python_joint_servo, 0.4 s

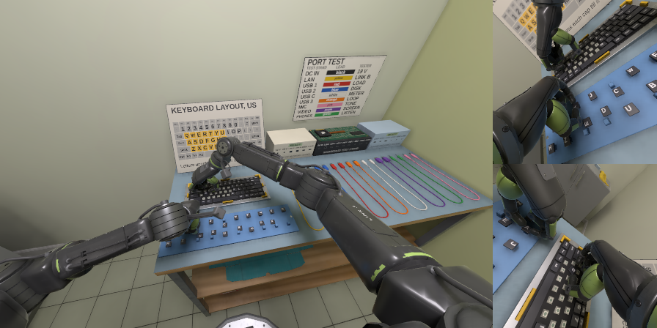R joints 71 9 -70 59 91 -67 -47, 553 51 14, 1 -1 -100, 4 100 -1, 14, tips 17 26 106, 17 67 107, 7 43 74, -10 40 66, -21 39 59. L joints 56 35 -73 125 29 -95 77, 426 84 5, -1 -1 -100, -100 2 1, 4, tips 17 -33 107, 18 -59 108, 6 -45 63, -10 -43 56, -22 -41 51. Torso joints 362. Base. Camera 107 -17 515, 75 -16 -64, -20 -98 0
right.servo_j([1.242, 0.153, -1.218, 1.021, 1.583, -1.173, -0.818])
right.gripper.move(0.014)
right.move_thumb(0.017, 0.026, 0.106)
right.move_index(0.017, 0.067, 0.107)
right.move_middle(0.007, 0.043, 0.074)
right.move_ring(-0.010, 0.040, 0.066)
right.move_little(-0.021, 0.039, 0.059)
left.servo_j([0.981, 0.611, -1.274, 2.183, 0.504, -1.656, 1.340])
left.gripper.move(0.004)
left.move_thumb(0.017, -0.033, 0.107)
left.move_index(0.018, -0.059, 0.108)
left.move_middle(0.006, -0.045, 0.063)
left.move_ring(-0.010, -0.043, 0.056)
left.move_little(-0.022, -0.041, 0.051)
torso.move(0.362)
base.move(0.000, 0.000, 0.000)

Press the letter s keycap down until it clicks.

right.servo_j([1.228, 0.246, -1.324, 1.322, 1.182, -0.987, -0.084])
right.gripper.move(0.015)
right.move_thumb(0.017, 0.026, 0.107)
right.move_middle(0.007, 0.044, 0.073)
left.servo_j([0.981, 0.612, -1.274, 2.182, 0.504, -1.655, 1.340])
left.gripper.move(0.000)
left.move_thumb(0.017, -0.039, 0.103)
left.move_index(0.019, -0.052, 0.105)
left.move_ring(-0.010, -0.043, 0.055)
left.move_little(-0.021, -0.041, 0.051)
